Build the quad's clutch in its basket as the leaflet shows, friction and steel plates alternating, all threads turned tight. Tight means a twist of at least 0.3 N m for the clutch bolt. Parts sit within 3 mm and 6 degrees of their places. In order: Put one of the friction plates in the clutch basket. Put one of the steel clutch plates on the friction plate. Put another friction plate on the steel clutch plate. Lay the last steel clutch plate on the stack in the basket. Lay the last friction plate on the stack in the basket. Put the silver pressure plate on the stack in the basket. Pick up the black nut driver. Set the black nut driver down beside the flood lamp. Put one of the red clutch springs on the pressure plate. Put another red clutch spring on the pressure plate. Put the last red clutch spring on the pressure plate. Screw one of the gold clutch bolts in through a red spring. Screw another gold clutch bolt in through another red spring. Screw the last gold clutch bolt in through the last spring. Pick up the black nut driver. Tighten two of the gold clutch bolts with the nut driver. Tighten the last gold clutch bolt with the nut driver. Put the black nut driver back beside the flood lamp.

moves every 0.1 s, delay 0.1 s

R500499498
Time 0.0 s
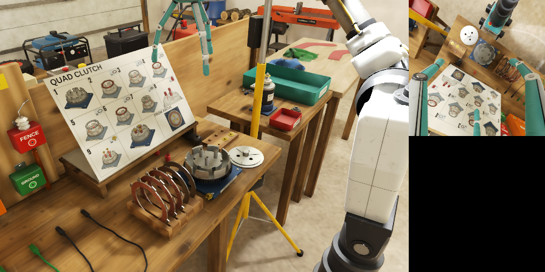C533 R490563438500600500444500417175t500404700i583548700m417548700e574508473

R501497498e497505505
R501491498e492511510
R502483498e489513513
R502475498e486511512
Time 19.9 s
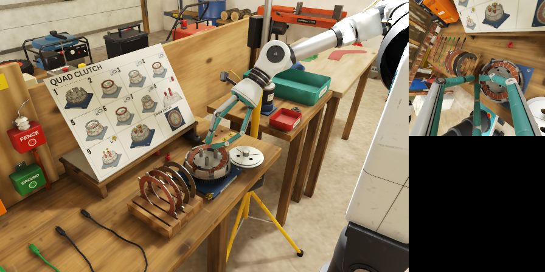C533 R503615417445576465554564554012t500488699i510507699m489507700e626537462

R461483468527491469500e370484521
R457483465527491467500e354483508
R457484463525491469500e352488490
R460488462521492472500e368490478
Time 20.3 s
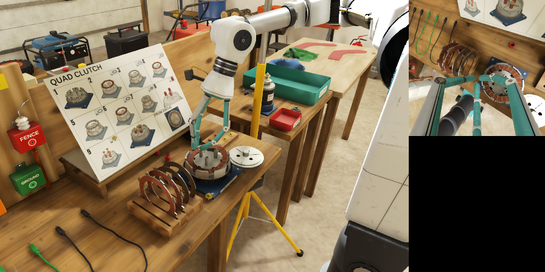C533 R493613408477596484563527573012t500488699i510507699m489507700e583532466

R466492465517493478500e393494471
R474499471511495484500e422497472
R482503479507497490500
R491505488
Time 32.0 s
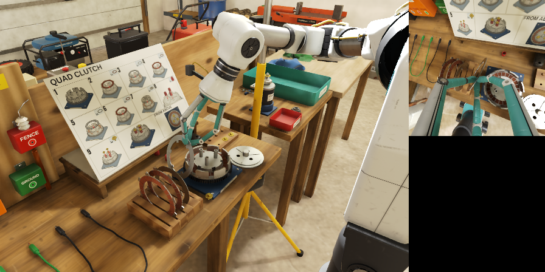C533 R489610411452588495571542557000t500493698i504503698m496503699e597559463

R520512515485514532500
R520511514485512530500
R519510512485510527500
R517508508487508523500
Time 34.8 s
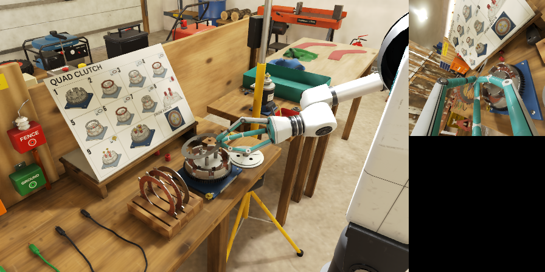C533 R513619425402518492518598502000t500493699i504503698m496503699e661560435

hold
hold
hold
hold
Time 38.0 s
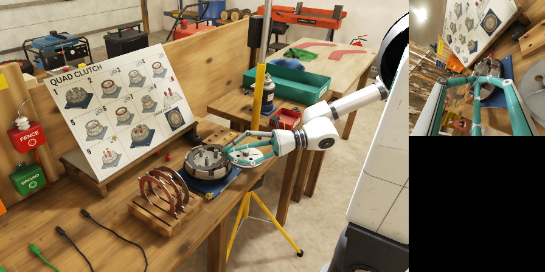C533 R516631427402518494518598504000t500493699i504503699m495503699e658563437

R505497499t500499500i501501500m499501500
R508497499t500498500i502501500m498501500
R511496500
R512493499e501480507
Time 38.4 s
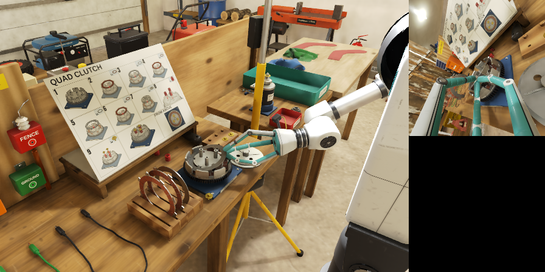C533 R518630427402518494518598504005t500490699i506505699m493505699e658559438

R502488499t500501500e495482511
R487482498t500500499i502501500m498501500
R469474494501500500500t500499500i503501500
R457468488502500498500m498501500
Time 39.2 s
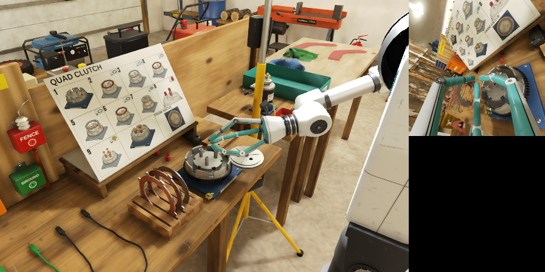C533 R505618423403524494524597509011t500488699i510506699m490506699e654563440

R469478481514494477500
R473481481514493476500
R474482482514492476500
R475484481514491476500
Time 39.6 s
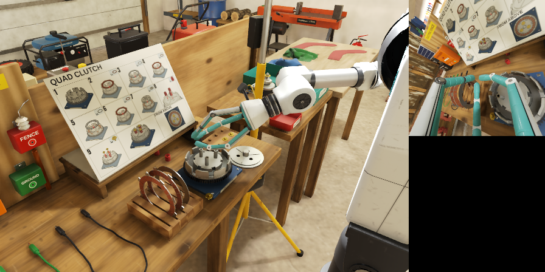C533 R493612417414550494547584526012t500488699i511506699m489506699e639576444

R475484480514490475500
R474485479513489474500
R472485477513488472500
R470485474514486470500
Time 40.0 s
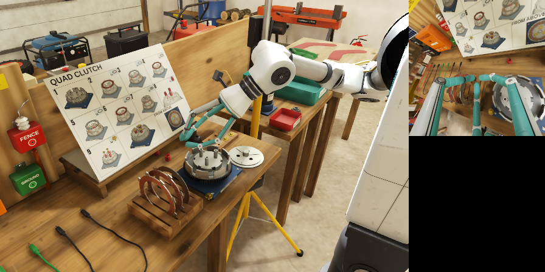C533 R486609411430571494563565543012t500488699i511506699m489506699e608586449

R467486468514482465500
R465487462514479462500
R465490456512477460500e364453486
R468494454511478463500e383440482
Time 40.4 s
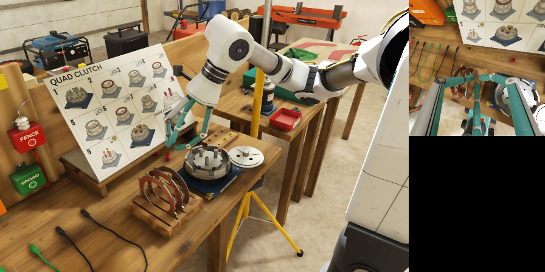C533 R478608403457590495571537560012t500488699i511506699m489506699e574585449

R474500455508482469500e409439482
R481505459505486476500e433450481
R489509466503491485500e458464486
R495510474501495492500e477478492
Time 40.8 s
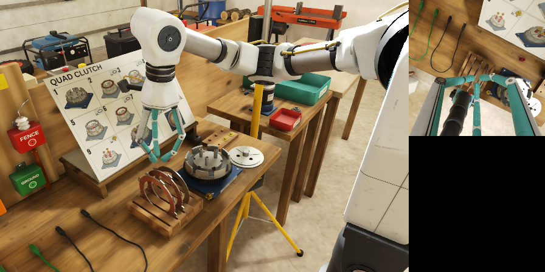C533 R471608389493600499563505577012t500488699i511506699m489506699e541567442

R499508484e490487497
hold
hold
hold
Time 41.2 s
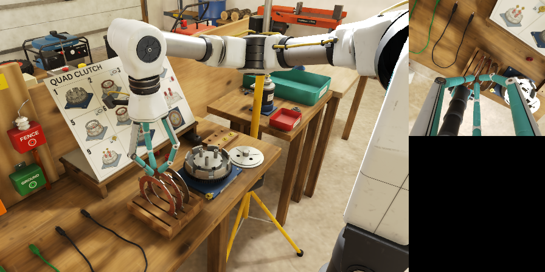C533 R471611382500600500560500580012t500488699i511506699m489506699e534561440

R500499498
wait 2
R500507498e502497503
R499514499e503494505
R499520499e504491507
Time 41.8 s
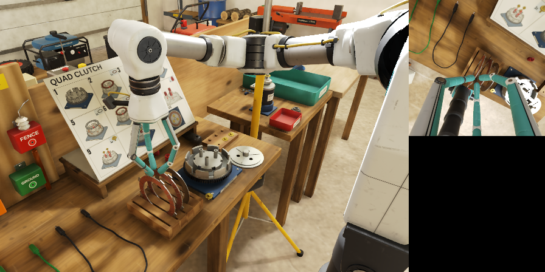C533 R471612382500600500560500580012t500488699i511506699m489506699e535560441

R499520499e503489507
R500515499e502491505
hold
hold
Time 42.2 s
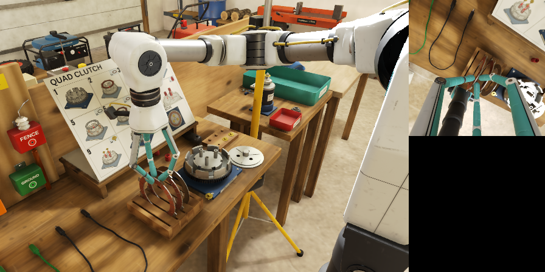C533 R470618382500600500560500580012t500488699i511506699m489506699e535558442

hold
hold
Rt500503500i498499500m502499500
Rt500505500i496498500m504498500
Rt500505500m504498500
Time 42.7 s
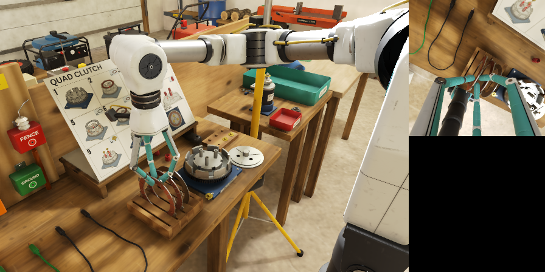C533 R470619382500600500560500580009t500489699i510506699m490505699e535557442

Rt500501500i496498500m504498500
Ri501500500m504497500
Rm505497500
Rt500505498i496497498m504497498
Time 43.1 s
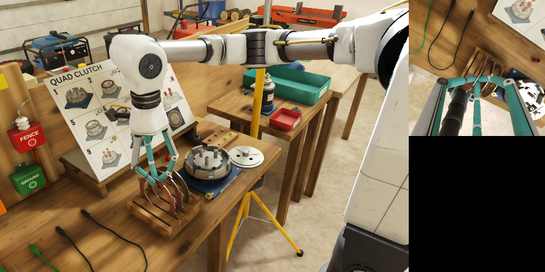C533 R470619382500600500560500580004t500490700i508505699m495504700e535557442

Rt500511496i487492495m510493494
Rt500517493i481488491m517488490
Rt500517493i481488491m518487490
R500499498m515488492
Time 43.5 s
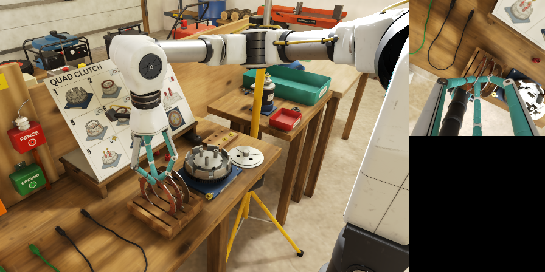C533 R470619382500600500560500580000t500492699i503503698m498503698e535557442

Rt500516494m516488491
Rm517488491
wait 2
R500490499
R500479499
R500465499e496479503
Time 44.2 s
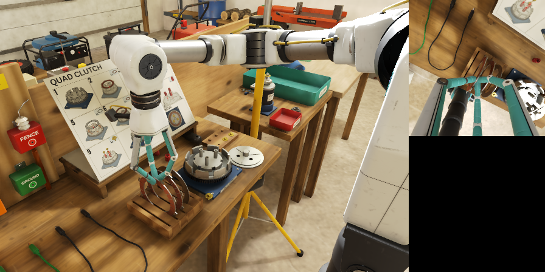C533 R470618382500600500560500580000t500493699i503504698m498503698e535557442

R501454499e496466506
R503444500498501504500e504462512
R506438504495502508500t500515494
R513436510492504513500
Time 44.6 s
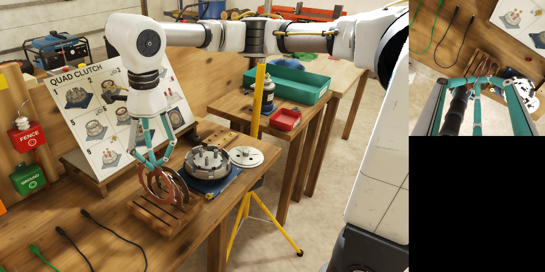C533 R470606382499600499560501580000t500493699i503503698m498503698e534548444

R521438519489506517500
R532449530486507521500
R541463540483508524500e606518546
R547482546481508525500e630531540
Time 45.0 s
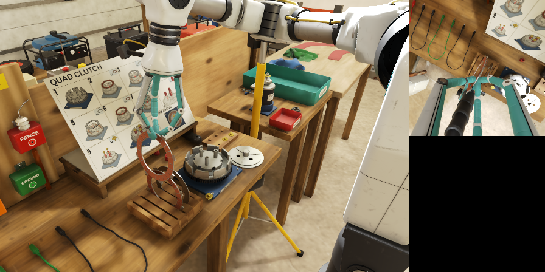C533 R475585388479597487563524574000t500492699i503503698m498503698e556544458

R549497548480508525500
R548510546480507525500
R545518543480507524500
R541523538481506523500
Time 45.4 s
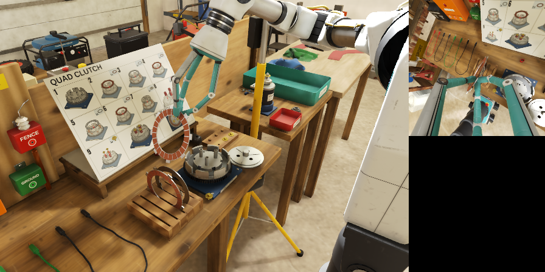C533 R489583403452582470557556560000t500492699i503503698m498503698e603553465

R534523533483505520500
R528523528485505518500
R524522526486505517500t500515495
R521522525487505515500
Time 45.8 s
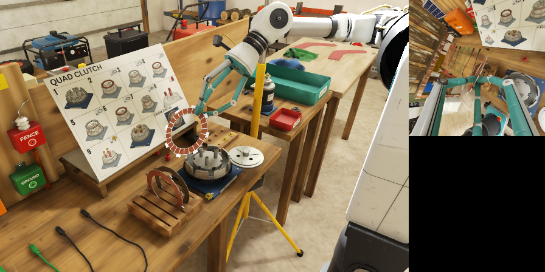C533 R498589411436565459547575546000t500492699i504503698m498503698e630547459

R519523525488504514500
R517525524489504512500
R515527523490504512500
R518533523489504513500t500516494
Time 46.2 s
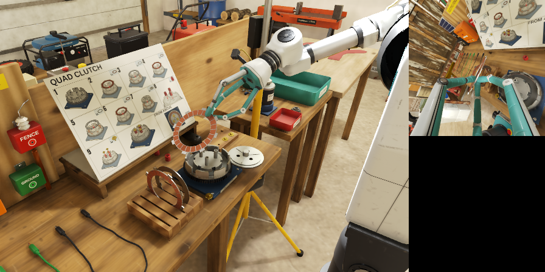C533 R504595418426548453536587533000t500492699i504503698m499503698e644535454

R523542526486504516500
R525550529484504517500
R523555528485504517500
R518551522489503514500i482489491
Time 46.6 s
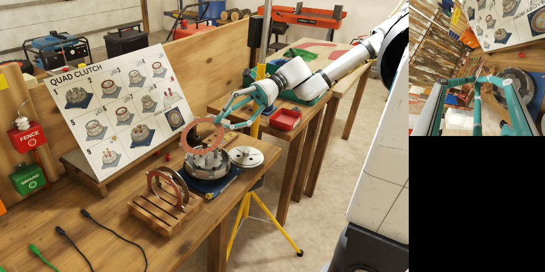C533 R511606426419530450524595518000t500492699i504503698m499504698e645536453

R512543513493502509500
R507529506496501505500
R503516501
hold
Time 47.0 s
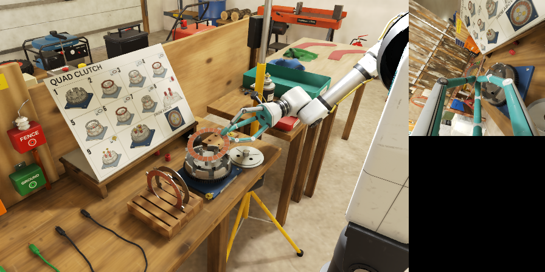C533 R515621432415514449512599507000t500492699i505502698m498504698e642549453

hold
hold
hold
R500502498496503498500
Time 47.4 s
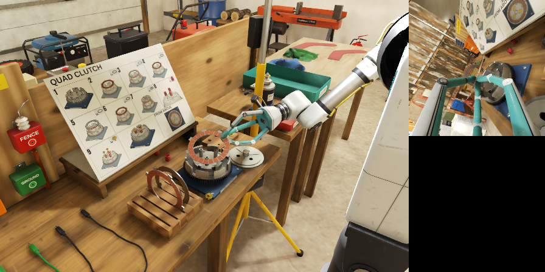C533 R515622432415513449511599506000t500492699i505502698m498504698e642549453

R501506498492505497500
R501510497488507495500
R501513497487508494500
R500514497489506495500
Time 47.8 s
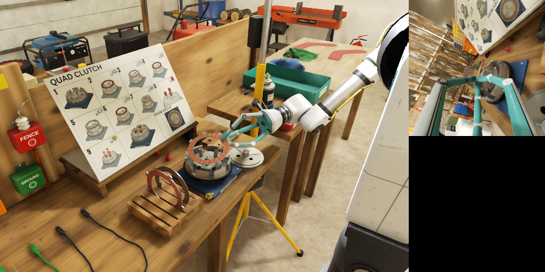C533 R515624432413512453515599497000t500492699i505502698m498504698e642550453

R500514497493504497500
R500514498
R500513499
R501509499
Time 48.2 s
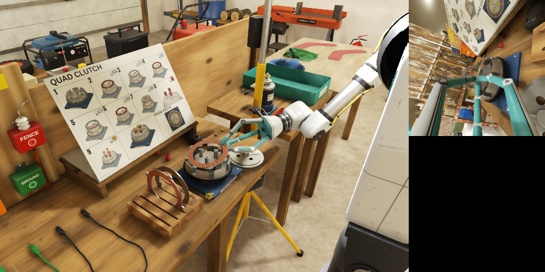C533 R515630432411512456518598489000t500492699i505502698m498504698e641554452

hold
hold
hold
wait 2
Re496496503
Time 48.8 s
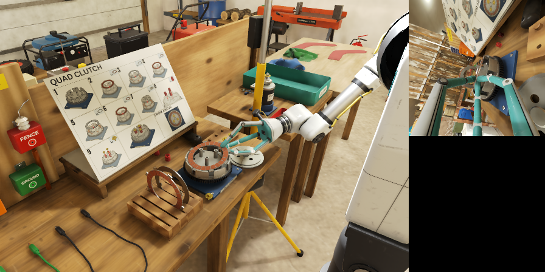C533 R515631432411512456518598489000t500492699i505502698m498504698e641555452

hold
Re493492506
hold
Re492493506
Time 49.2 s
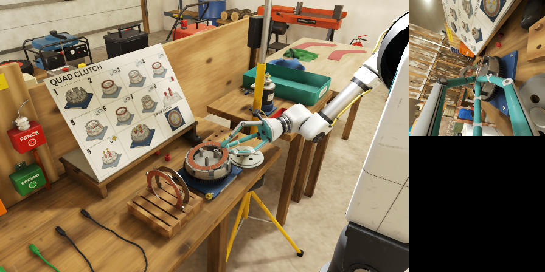C533 R515631432411512456518598489000t500492699i505502698m498504698e640554453

hold
Re493493505
hold
Re493493505
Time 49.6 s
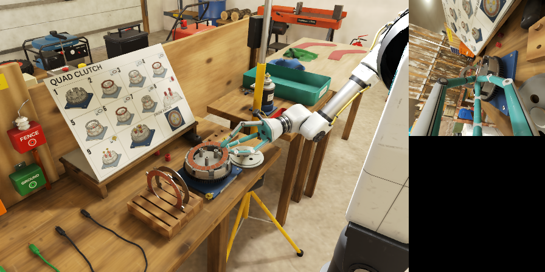C533 R515631432411512456518598489000t500492699i505502698m498504698e637551455

hold
Rt500508497i490495496m508494496e494495504
R501498499t500501500i500500501m500500501
Rt500499500i501500500m499500500
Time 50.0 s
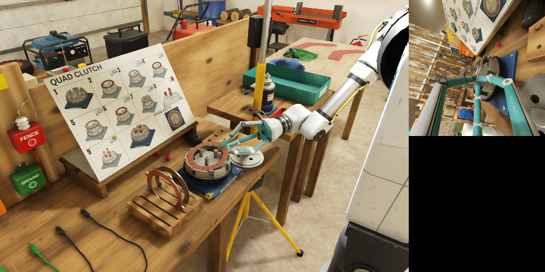C533 R515631432411512456518598489000t500492699i506502699m498504698e635550456

R502497500t500498500i501500500m499500500
R503497501t500498499i501501499m499500499
R505497502t500498499i502501499m498501499
R508496503
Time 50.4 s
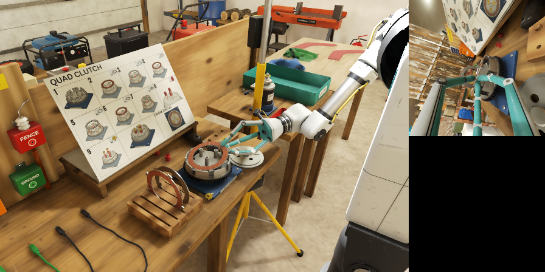C533 R516630433411512456518598489005t500489699i508503699m496505699e636549456

R512494505t500500501
R513489505501500499500t500501500m499500500
R512482504504500497500i500501500m498500500
R507472498508499493500t500499500i501501501m497500501
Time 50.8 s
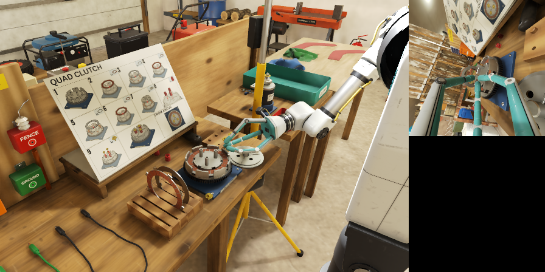C533 R519629435411512456519598489007t500489699i509504698m494506698e639546455

R499463491513498489500i501501501m496500501
R492459483516497486500i501501501m497500501
R484462479518497485500
R480467477518496485500
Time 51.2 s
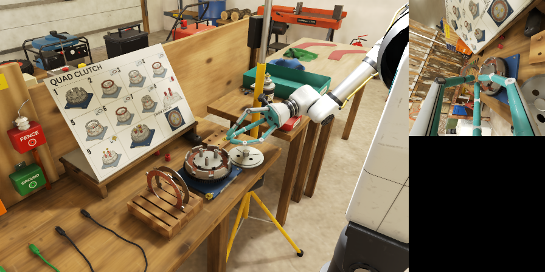C533 R520621433414525456528596500011t500487699i510505699m490506699e646538452

R478472477518496485500
R479476479516496486500
R481480481514496488500
R483484482512496489500
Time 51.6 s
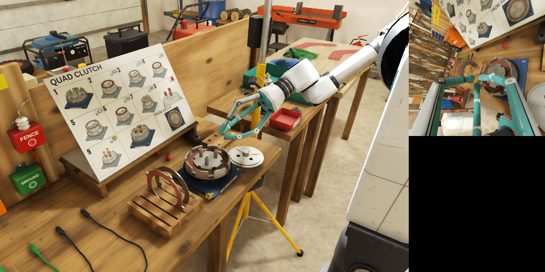C533 R513612425422549460544587521011t500487699i510506700m490506699e648533451

R484487482512495489500
R485490483512496488500
R484490484512496487500
R477489479515494483500e457529520
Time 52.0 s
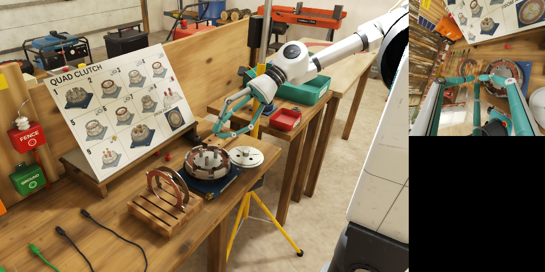C533 R509609420431562464552578534011t500487699i510506700m490506699e642537454

R468486473520491478500e425542528
R460485469524490474500e393544532
R454484469526489472500e364533527
R453485466525488471500e348515515
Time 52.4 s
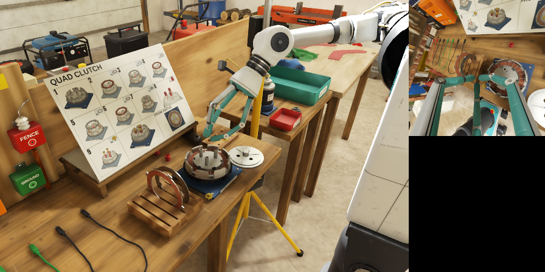C533 R500606412450582472562557554012t500487699i510506700m490506699e613550464

R452489460524487470500e340501498
R452496457522486470500e345491480
R457505458519487473500
R463513464515489478500e397487465
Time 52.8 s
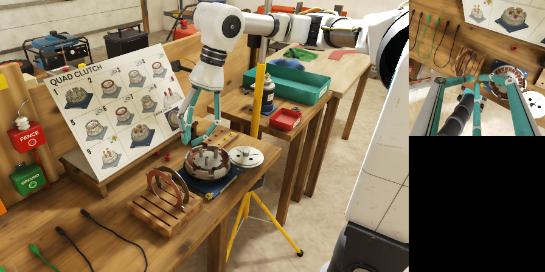C533 R487605401481598489565521573012t500487699i510506700m490506699e564550460

R475519473510492485500e434493472
R484520483506495491500
R493516491
hold
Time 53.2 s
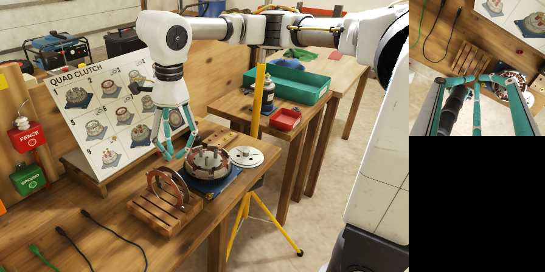C533 R479611394499600499561501580012t500487699i510506700m490506699e546548452

hold
hold
hold
hold
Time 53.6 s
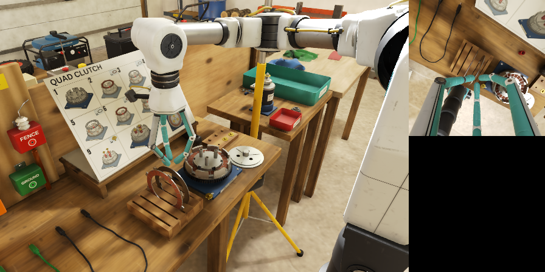C533 R479613393500600500560501580012t500487699i510506700m490506699e546548452

hold
R499507498
R499515499
R499521499
R499521499
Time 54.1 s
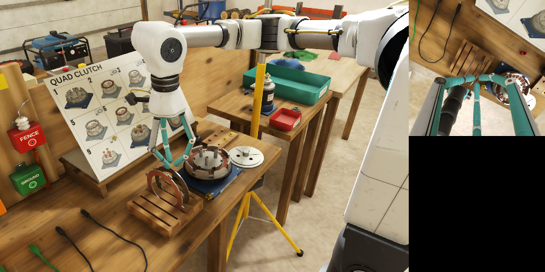C533 R479615393500600499560501580012t500487699i510506700m490506699e546549452

R499515499
hold
hold
hold
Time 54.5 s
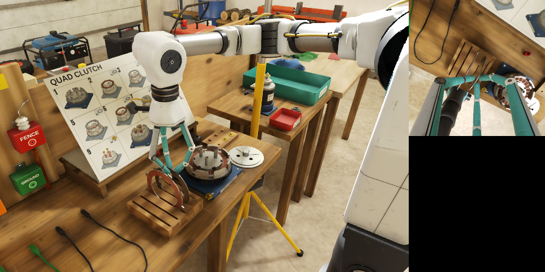C533 R479620393500600499560501580012t500487699i510506700m490506699e546552451

Rt500502500i497499500m502499500
Rt500504500i495498500m503498500
Rt500504500i495497500m504498500
Rt500504500i496497500m504498500
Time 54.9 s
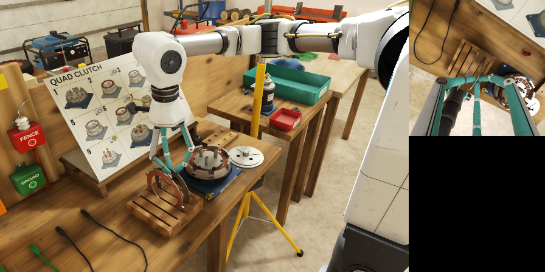C533 R478620393500600499560501580004t500491699i506504700m493504699e546552451

Rt500501500i496497500m504498500
Rt500499500i500499499m504497500
Rt500504499i495497498m503498499
Rt500511496i487493494m510494495
Rt500516494i480489491m517490491
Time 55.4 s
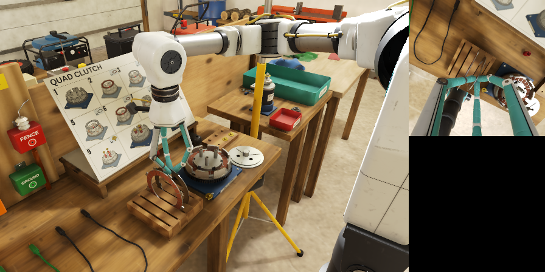C533 R479620393500600499560501580000t500492699i505503700m495503700e546552451

Rt500517493i479487489m520488489
Rm519489490
hold
hold
R500490499
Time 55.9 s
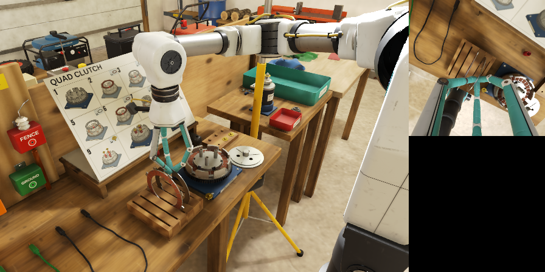C533 R479620393500600499560501580000t500493699i504503699m496503699e546552451

R500480499
R500466498
R501458499
R499459502500501499500
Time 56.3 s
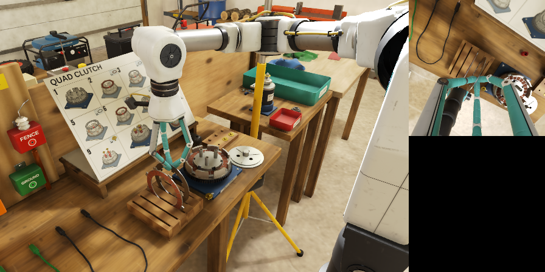C533 R478614394500600499560501580000t500493699i504503699m496503699e545548452

R498465508500503499500
R499473521501507499500
R502479532501510500500
R509485540501513503500
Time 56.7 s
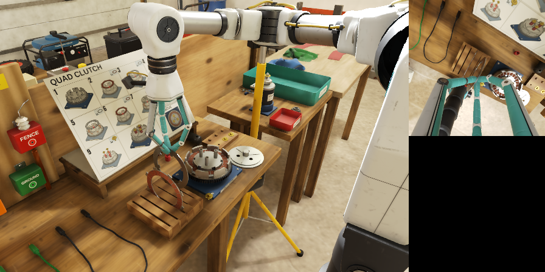C533 R478604397500600500563500577000t500493699i504503699m496503699e547543453

R516490540500516508500
R522495536500518516500
R526499531501519523500
R527503525501519528500
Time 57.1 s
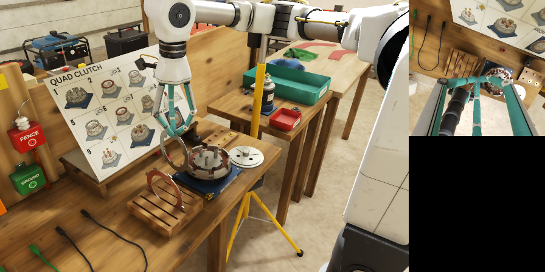C533 R481601409493600500574505567000t500493699i504503699m496503699e558543459

R527505519500519530500
R527507515499518532500
R526508513498517533500
R527510511498516534500
